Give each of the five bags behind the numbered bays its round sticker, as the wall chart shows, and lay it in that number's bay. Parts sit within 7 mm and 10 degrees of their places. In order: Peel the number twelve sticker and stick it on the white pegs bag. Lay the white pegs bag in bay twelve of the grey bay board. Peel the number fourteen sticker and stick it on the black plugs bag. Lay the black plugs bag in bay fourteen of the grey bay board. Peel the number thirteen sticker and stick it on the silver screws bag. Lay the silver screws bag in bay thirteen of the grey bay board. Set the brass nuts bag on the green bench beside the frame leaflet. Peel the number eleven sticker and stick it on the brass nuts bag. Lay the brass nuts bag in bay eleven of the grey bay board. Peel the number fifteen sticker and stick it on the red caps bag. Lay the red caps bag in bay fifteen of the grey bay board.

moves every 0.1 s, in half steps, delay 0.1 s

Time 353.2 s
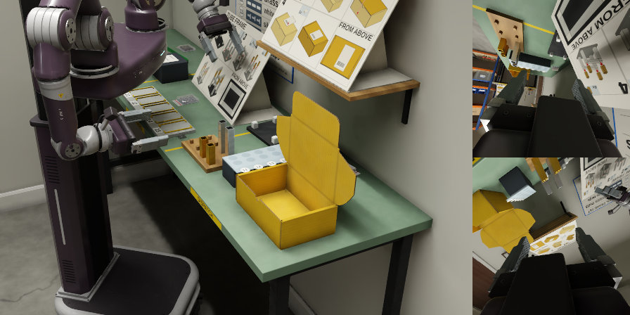C529 R458663598585507553451470582094e409591568 L502655708543573448580496560094e467544732

hold
L502500490
L505504474500502500500
L510508450
R500498500 L512510429499504502488
L516514409501506503500
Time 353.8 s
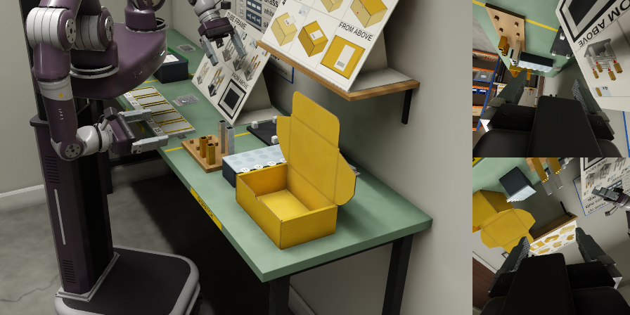C529 R458663598585507553451470582094e409591568 L504656698542574447581496558082e470545725

L520516396502506501487
L522516386500506500500
L523516384499506502487
L523518384499506502500
L523518384499506502486
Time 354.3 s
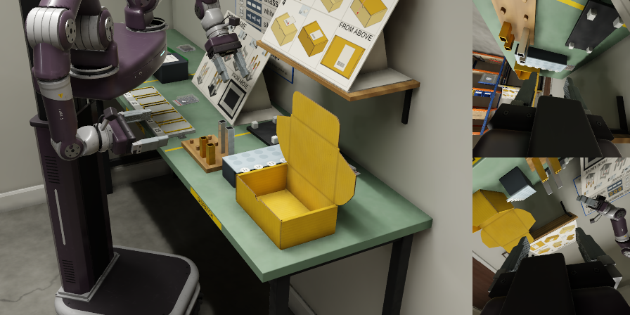C529 R458663598585507553451470582094e409591568 L510661668537575446584497554056e475550703

L523516384499508502500
L523516382499508502489
L523518384499506502500
L523518384499506502500
L523518384499506502500
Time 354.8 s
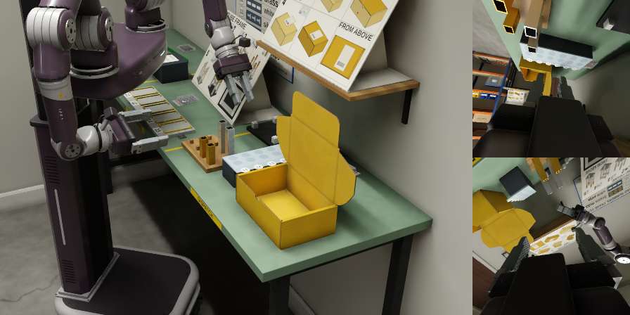C529 R458663598585507553451470582094e409591568 L516667637532576444587499549031e478557684

L523522382499506502500
L524528386498506499500
L521536392498506499500
L515552422499504502500
L509568463
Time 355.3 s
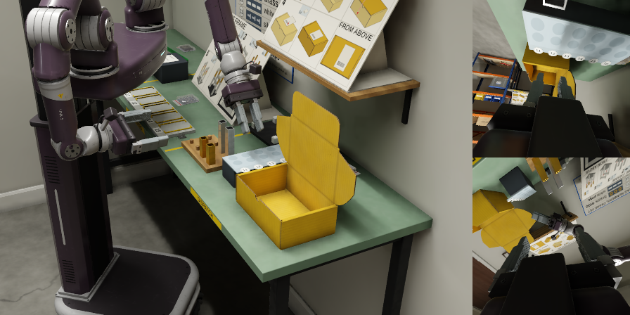C529 R458663598585507553451469582094e409591568 L521676609528577443590500544031e481571666

L503564493498502499500
L500546504
R498498504 L500526504
L499514502
L499506502
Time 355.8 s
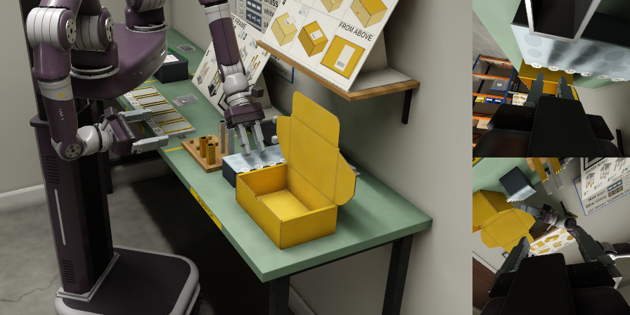C529 R459663598585507553451470582094e409591568 L522688608528577442590500544031e484581663

hold
hold
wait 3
L498496504
hold
hold
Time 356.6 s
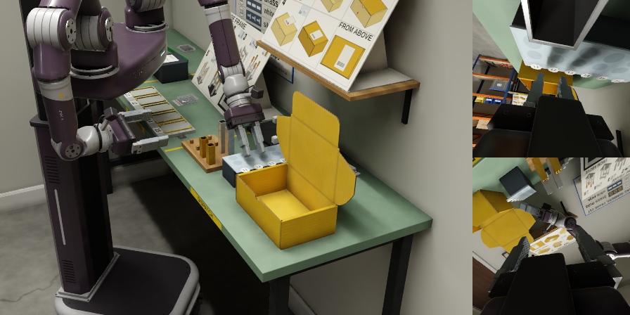C529 R459663598585507553451470582094e409591568 L522688608528577442590500544031e484581664

L499500502
L507510494
L515518485500498500500
L516522478
L514520478
L510516482
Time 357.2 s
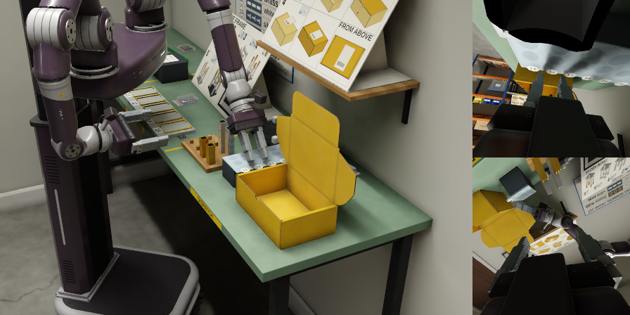C529 R459663598585507553451469582094e409591568 L525692604528577443590500544031e485587661

L505512487
L500510494
L499512497
L500510500
L498508504500500500491
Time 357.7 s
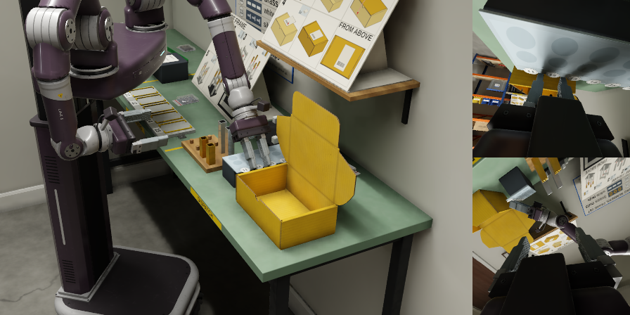C529 R458663598585507553451470582094e409591568 L526694601529577442590500545031e486589660

hold
hold
L495502507502500501497
hold
hold
L497502507500500500496
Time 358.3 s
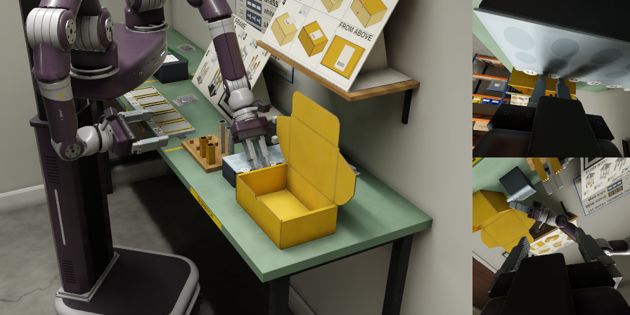C529 R459663598585507553451469582094e409591568 L526695601529576442589500545023e486590660

L497502507500500500508
hold
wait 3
L497496507
L494488510
L489478521
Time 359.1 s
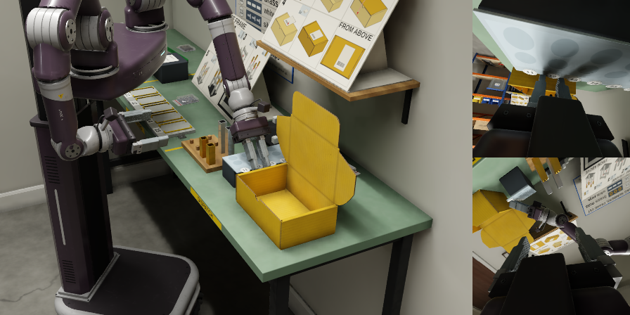C529 R459663598585507553451469582094e409591568 L526694601529576442589500545023e486589660

L483470530
L481460535501504498500
L479452539504510495500
L472446547508526486500
L463440556514540478500
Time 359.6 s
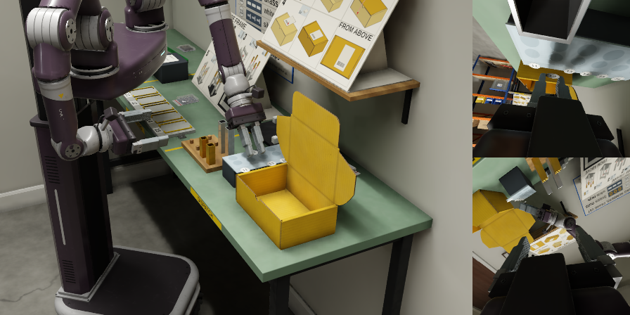C529 R459663598585507553451469582094e409591568 L522685610528577442592496540023e483576667

L459444563515550474500
L457452562518554473500
L457460560519556471500
L460466559519556471500
L458472558519556471500
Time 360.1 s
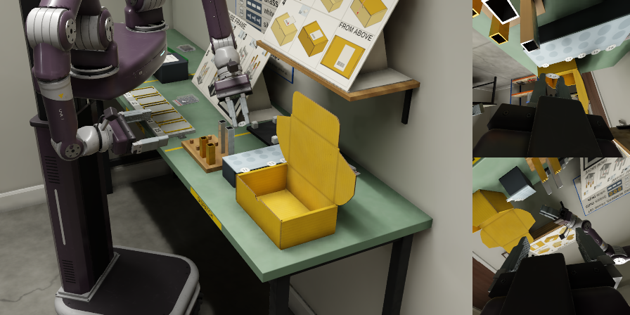C529 R458663598585507553451470582094e409591568 L511672625521579443595470493023e476562678

L460474559519556469500
L461478557517556470500
L459480557519556471500
L459484557519554471500
L461488557519554471500
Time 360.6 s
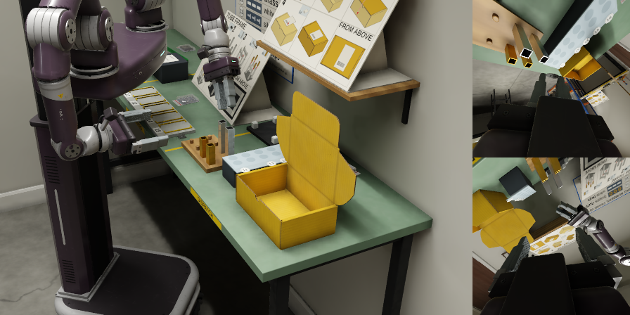C529 R458663598585507553451470582094e409591568 L501666640516583447568452445023e468554689

L465496553515550474500
L471502542514542478500
L481506531511530485500
L487508521506520490500
L493508512504510495500
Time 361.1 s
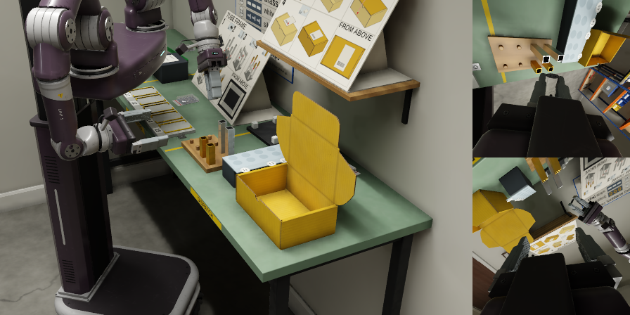C529 R458663598585507553451470582094e409591568 L494666651514586451532450420023e462553695

hold
hold
hold
hold
hold
B496503501
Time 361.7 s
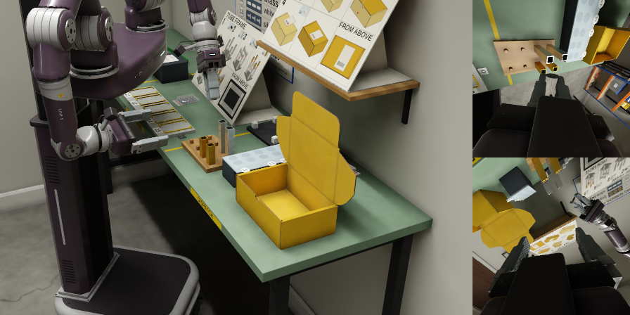C529 R458663598585507553451470582094e409591568 L493667652514587452529450418023e462553695

B489509504
B480517507
L494496508 B472523509
B465529511
B459533514
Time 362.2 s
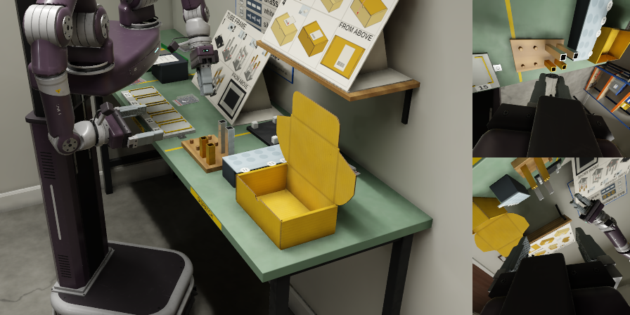C529 R451663611583507555449469581094e403590580 L485667665515587453532450419023e452553709

B455537516
B450540517
B447543517
B446544518
B447544518
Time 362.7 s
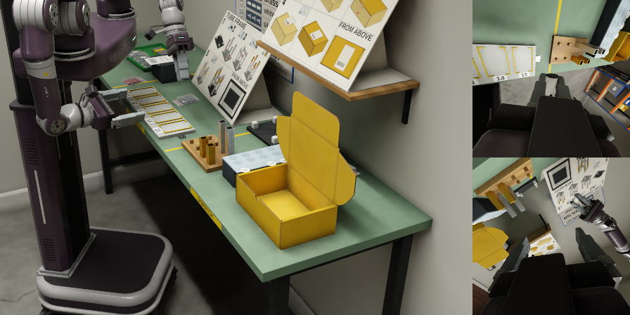C529 R434663641580507560444470577094e388591606 L463667697518587454537450421023e428553737

B447543518
B450540516
B454537515
B459534514
B466529512
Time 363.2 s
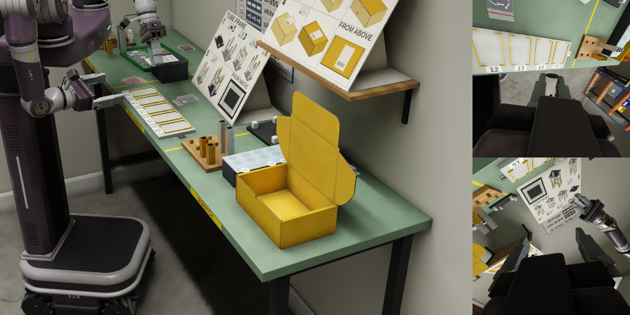C529 R415662668576507565440470574094e371591630 L441666726521587455541450424023e404553764

L504500500500500500500 B472523509
B480516507
B488510504
hold
hold
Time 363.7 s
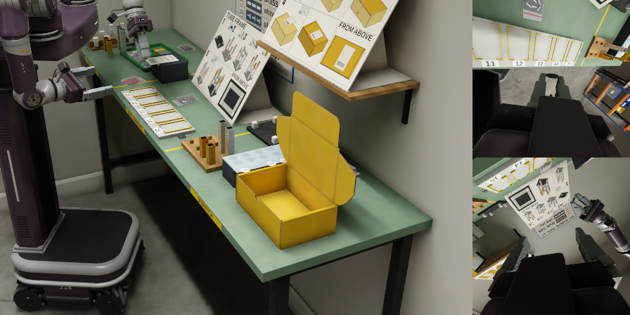C529 R407662678574507566438470573094e365591639 L432666736522586455543450425023e395553774

hold
L500500500
hold
hold
hold
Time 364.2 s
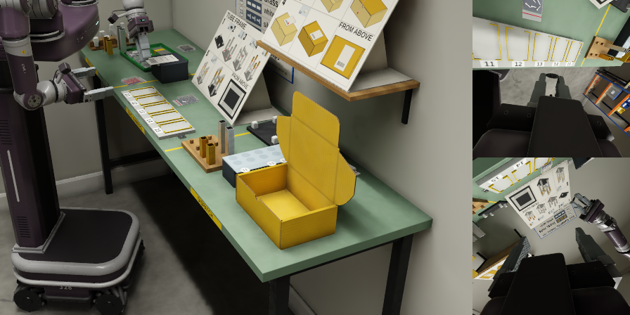C529 R408663677574507566438470572094e365591639 L433667736522587455543450425023e395553774

hold
L510504517504506500500
L519510536508514497500
L530516563512524496500
L541518582516532494500
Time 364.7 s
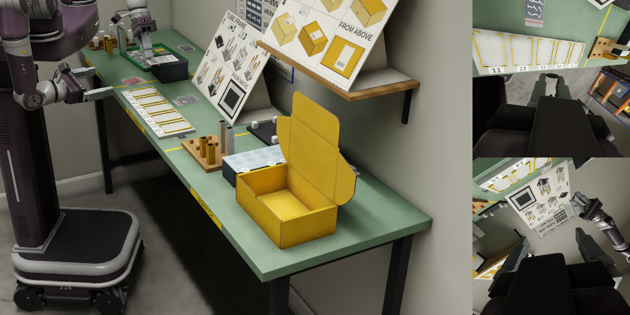C529 R408663677574507566438470572094e365591639 L437668743519588457534453418023e400553775

L548520603519538491500
L552520615522544490500
L555520623522546488500
L553518626520546489500
L551516627520548489500
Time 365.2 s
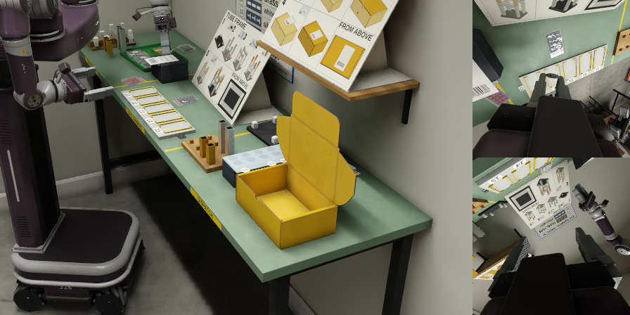C529 R408663677574507566438470572094e365591639 L450674772512593466494467406023e415556789

L550516625522548490500
L551516626524550490500
L553518622525550491500
L554522614527550492500
L554530599526552494500
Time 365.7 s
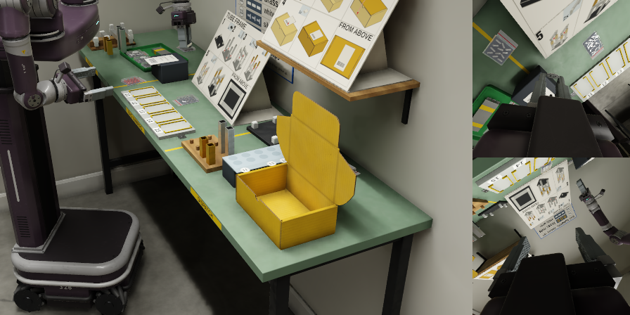C529 R408663677574507566438470572094e365591639 L464679804507598481450487414023e425563803

L555548575525554497500
L552566557526554500500
L539570531521548502500
L522562514516538502500
L510544502510524502500
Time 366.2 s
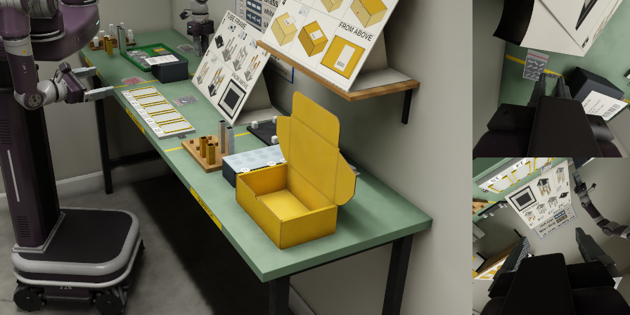C529 R408663678574507566438470573094e365591639 L475694817501600497418499442023e436580806

L503524499506512500500
L501512498503506499500
L499508497500506500500
hold
L498500499500500500500
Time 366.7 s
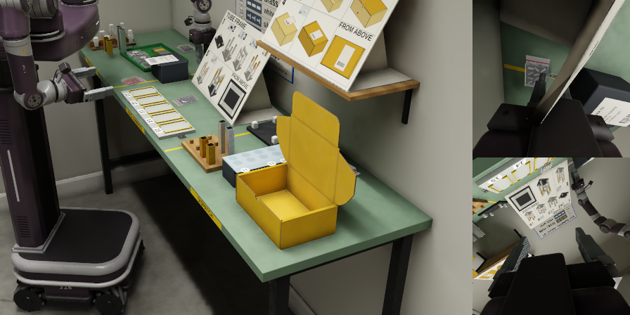C529 R408663677574507566438470572094e365591639 L476699817500600500414500449023e438584805

hold
hold
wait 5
L502510536
L506520570
L506526570
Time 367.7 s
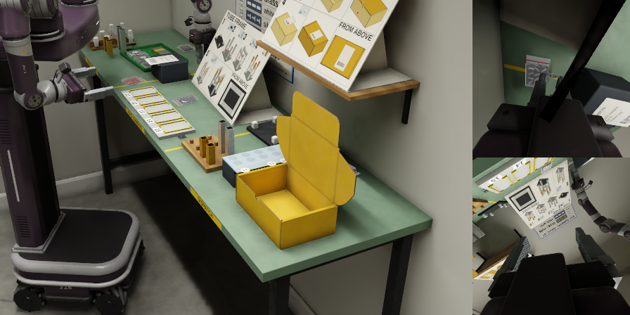C529 R408663677574507566438469572094e365591639 L476700821500600500414499448023e438587809

L506526548
L504522528
L501514513
L498508504
L499504502501500498510
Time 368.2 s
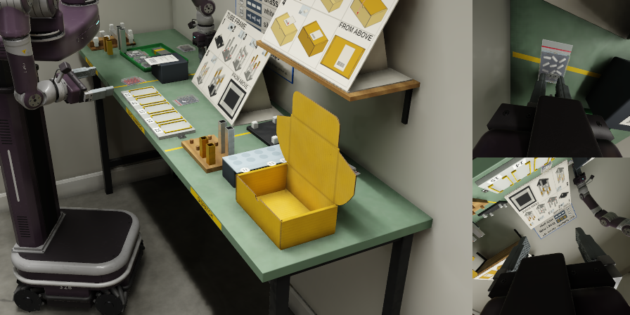C529 R408663677574507566438470572094e365591639 L477706831500600500414500448023e438593814

L499502502501500498509
L497500501500500500500
L498498499
hold
L502492494
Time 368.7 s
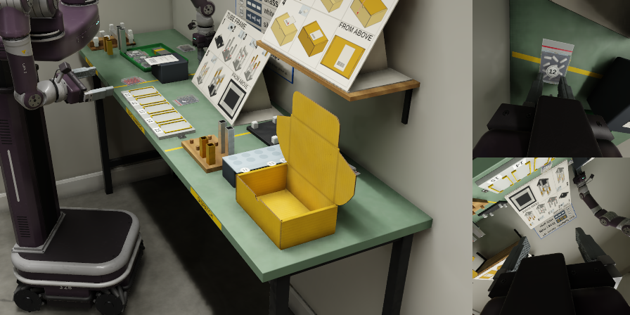C529 R408663678574507566438470572094e365591639 L478707831500600500414500448032e438594814

L504486491
hold
L499494497500500500497
hold
hold
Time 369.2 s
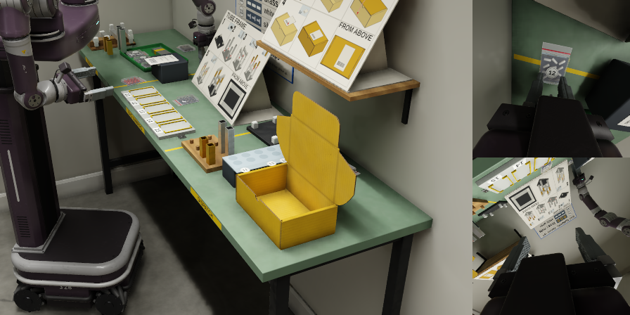C529 R408663677574507566438470572094e365591639 L478705830500600500414500448029e438592813

hold
hold
L506498490500502500478
L512500481
L508504486
L502510494
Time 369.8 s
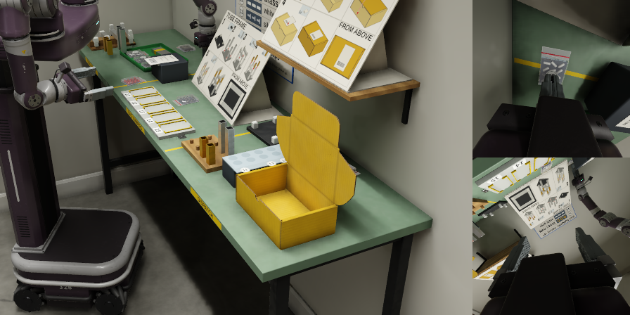C529 R408663677574507566438470572094e365591639 L480705827500600500414500449004e439593811

L498512499
L497510501
hold
L497502501
hold
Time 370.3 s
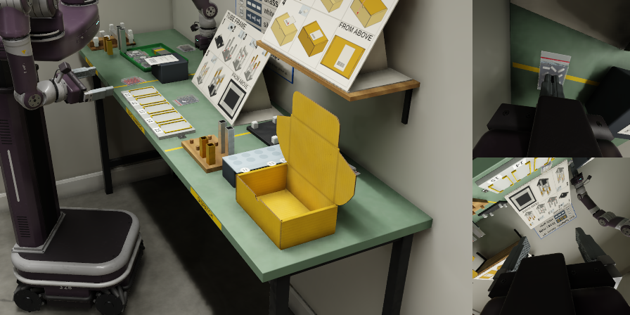C529 R408663677574507566438470572094e365591639 L480707827500600500414500449004e440595811

hold
L497504501
L497506501
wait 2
L497494501
L496482500
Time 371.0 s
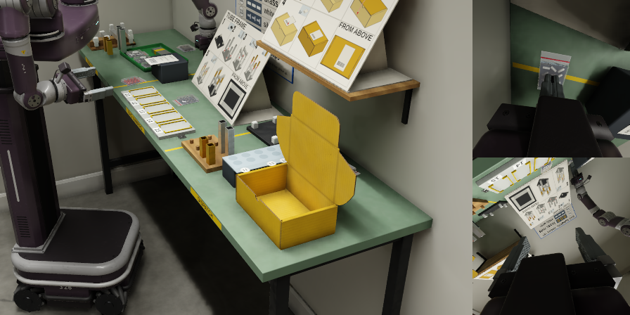C529 R408663677574507566438470572094e365591639 L480707827500600500414500449004e440595811

L485472500506508500500
L471472501514518502500
L465476507525530502500
L467482517532540502515
L476484522536546502500
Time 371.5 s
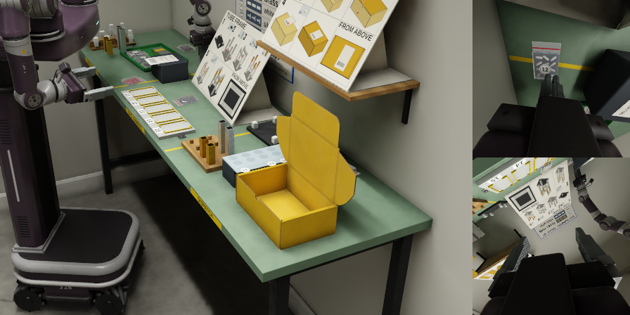C529 R408663677574507566438470572094e365591639 L474701829501599516405506468019e437586807

L484486522537550500516e486486470
L493486521536554496500e479492472
L502486516533556494517
L508484512531558493500
L516484509526558494518
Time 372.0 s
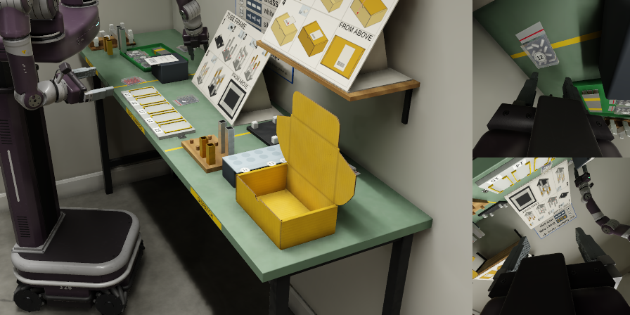C529 R408663677574507566438469572094e365591639 L473698833519589541402512519052e430585800

L519488501524560495500
L523492497521562496507
L526494489516564498500
L528498486513562501500
L530502486511554505500
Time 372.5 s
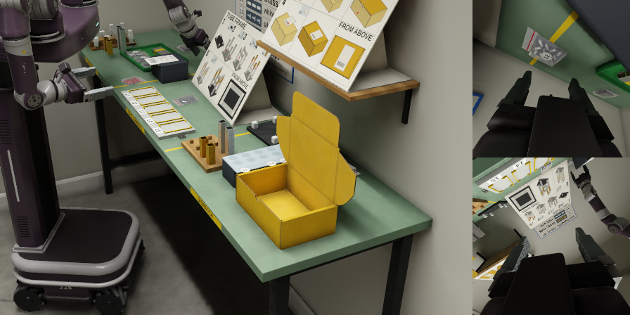C529 R408663677574507566438470572094e365591639 L479696831544582538428506569077e419589799

L528506490508546506500
L523510497504530506500
L517512501501516503500
L512508503500508500500
L506504500500506500500
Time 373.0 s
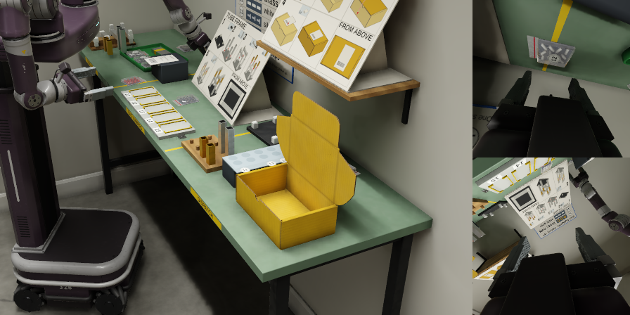C529 R408663677574507566438470572094e365591639 L485699830549582530448500585077e419593800

L502500501
hold
hold
L501512498
L502524496500502500500
L502530496
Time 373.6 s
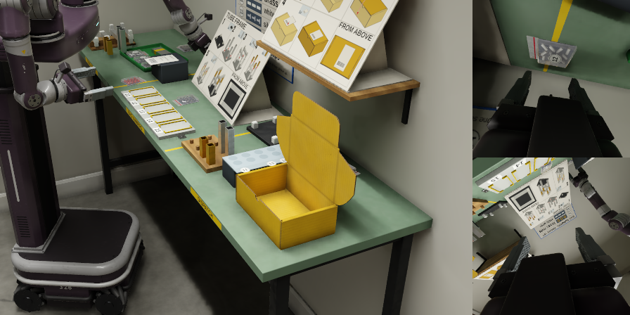C529 R408663677574507566438470572094e365591639 L485701830549582529449500586077e420596800

L500530500500502500500
L498524499
L497518501
L500510500
hold
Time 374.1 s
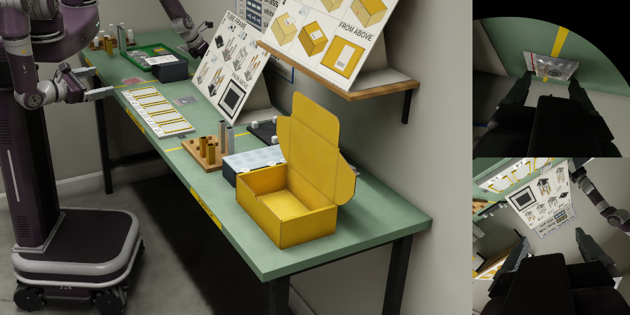C529 R408663677574507566438470572094e365591639 L485707829549582529450500587077e420602801

L500500500
L497500501500500500482
hold
hold
hold
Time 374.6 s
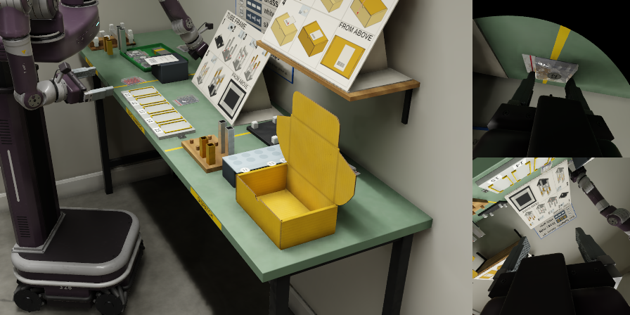C529 R408663677574507566438470572094e365591639 L485708829549582529450500587061e420603801

L500498500500500500497
hold
hold
hold
L497492501
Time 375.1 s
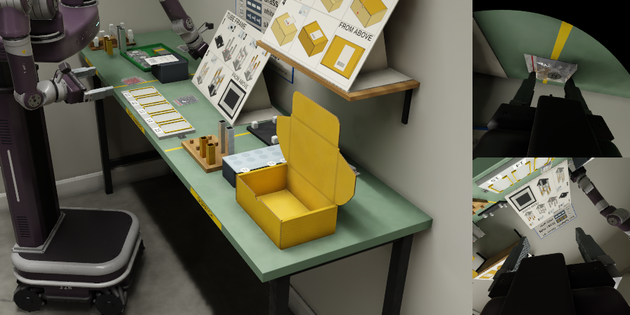C529 R408663677574507566438470572094e365591639 L486708829549582529450500587059e420602801

L497482501
L493464506500498500500
L488450512500494500500
L471436533499482497500
L452430553499470497500
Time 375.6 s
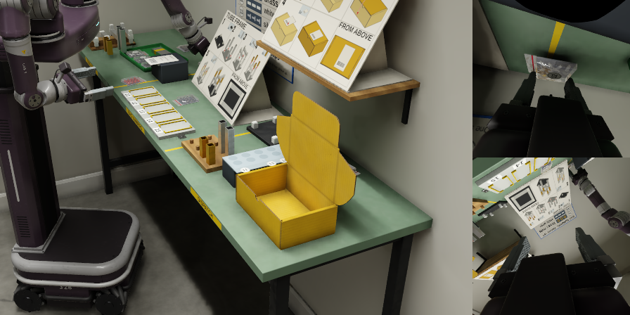C529 R408663677574507566438470572094e365591639 L484699831549582530447500585059e418593801

L437430567501464498500
L432432575501460498500
L429434581501456498500
L427438580501456498500
L436446571500462500500
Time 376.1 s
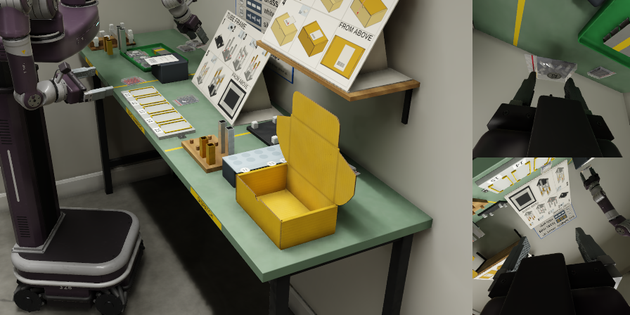C529 R408663677574507566438470572094e365591639 L468682850538581545422503562059e411575806

L445456559500468500500
L459466546502474501500
L472476531502482501500
L485488515
L493496506500496500500
